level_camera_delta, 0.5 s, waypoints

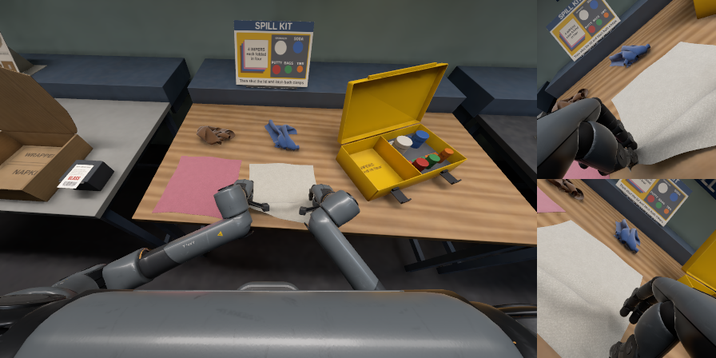R 171 603 305, 0 100 0, 6 0 100, 39, tips 17 18 124, 26 74 125, 6 74 125, -13 40 66. L -75 598 321, -1 100 0, -5 0 -100, 0, tips 17 -38 124, 24 -52 125, 6 -51 125, -14 -43 56. Base. Head 0 55. Camera 660, 0 82 57, 100 0 0

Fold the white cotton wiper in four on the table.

R490508491499499500508t500496500i500504500m500505500r500500500 L500500500t502481493i499510496m500507496r500500500 B500500500
